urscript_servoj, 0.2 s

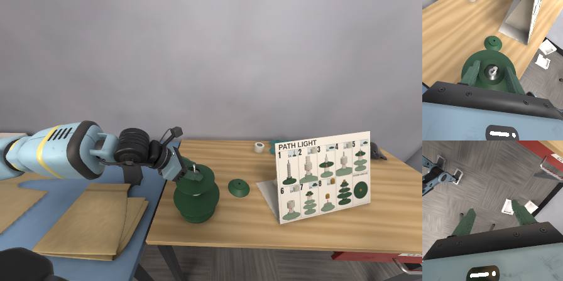R joints 91 103 -70 130 -89 84 -22, 303 -467 946, 0 -1 -100, 76 -65 1, 80. L joints 118 62 -96 125 -104 43 20, 500 157 1000, 45 -55 -70, -77 -64 0, 54. Torso joints 425. Base. Head 14 34. Camera 190 22 1351, 80 20 -57, 25 -97 0
servoj([1.5830, 1.8011, -1.2268, 2.2755, -1.5514, 1.4615, -0.3792]) # right
rq_move(70) # right
servoj([2.0633, 1.0793, -1.6791, 2.1892, -1.8191, 0.7483, 0.3441]) # left
rq_move(130) # left
set_torso([0.425])
set_base([0.000, 0.000, 0.0000])
set_head([0.2506, 0.6007])

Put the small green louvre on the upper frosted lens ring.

servoj([2.0507, 1.0792, -1.6824, 2.1886, -1.8351, 0.7398, 0.3480]) # left
rq_move(144) # left
set_base([0.000, 0.000, -0.0001])
